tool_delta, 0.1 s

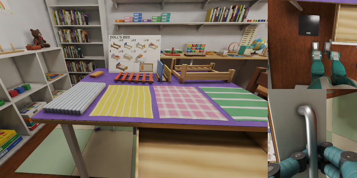R 246 358 39, 4 38 92, -1 93 -38, 0, tips 0 -4 142, 12 0 143, -12 0 143. L -140 -88 157, 0 100 0, 100 0 -5, 126, tips 0 75 145, 12 -74 147, -12 -74 147. Base. Head 3 26. Camera 1064, 0 44 90, 100 0 0

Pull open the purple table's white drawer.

R500504492500500500500t500519488i500487493m500487493 L500500500 E499500
